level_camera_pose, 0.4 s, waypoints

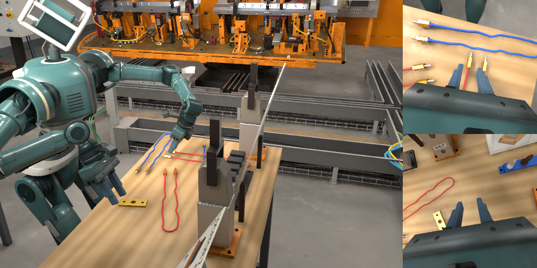R -242 586 844, 43 89 -13, -30 0 -95, 32. L -127 690 1332, -42 90 13, 31 1 95, 32. Base. Camera 739, -1 43 90, 100 2 0
R440646461543589487470500405032 L468673583458590513531501595032 B500500500

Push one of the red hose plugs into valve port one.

L464682584459590513531501595032
